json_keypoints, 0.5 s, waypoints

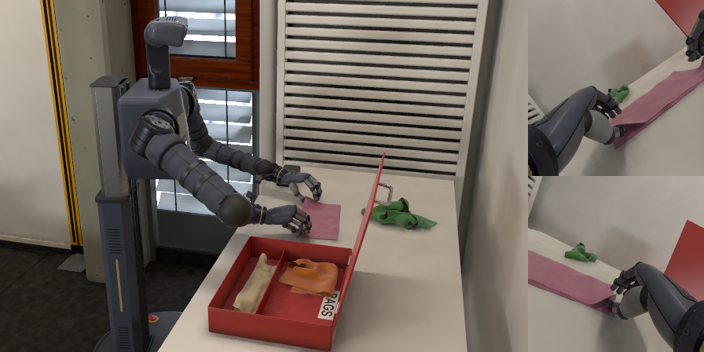R 511 -74 830, 67 16 -73, 74 -13 66, 20, tips 15 29 125, 21 64 126, 4 65 126, -13 65 122, -28 67 110. L 544 155 829, 58 -33 -74, -69 28 -67, 21, tips 15 -29 124, 21 -65 125, 4 -64 125, -13 -65 121, -27 -67 110. Base. Camera 482 -1882 1747, -5 92 -38, 100 6 0
{"right": {"points": [430.8, -92.6, 917.4, 495.9, -71.2, 816.8, 526.0, -76.4, 843.4], "thumb": [14.9, 29.0, 124.9], "index": [20.8, 64.2, 125.6], "middle": [3.8, 64.6, 125.7], "ring": [-12.7, 64.9, 121.7], "little": [-27.9, 67.2, 109.5]}, "left": {"points": [474.4, 194.3, 918.1, 530.1, 160.4, 815.3, 558.3, 149.1, 842.4], "thumb": [15.2, -28.9, 124.2], "index": [21.5, -64.9, 125.0], "middle": [4.0, -64.4, 125.3], "ring": [-12.6, -65.0, 121.2], "little": [-27.3, -66.6, 109.5]}, "base": [0.0, 0.0, 0.000]}

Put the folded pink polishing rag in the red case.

{"right": {"points": [410.4, -103.9, 927.4, 469.2, -79.9, 823.6, 500.7, -83.2, 848.5], "thumb": [15.7, 28.3, 124.8], "index": [20.9, 64.3, 125.2], "middle": [3.8, 64.6, 125.6], "ring": [-12.7, 65.1, 121.7], "little": [-27.9, 67.3, 109.5]}, "left": {"points": [448.1, 202.3, 928.2, 498.2, 170.5, 822.0, 527.7, 158.3, 847.3], "thumb": [15.1, -29.0, 124.2], "index": [21.5, -64.6, 124.9], "middle": [4.2, -64.7, 124.8], "ring": [-12.6, -64.2, 121.3], "little": [-27.3, -66.8, 109.6]}}
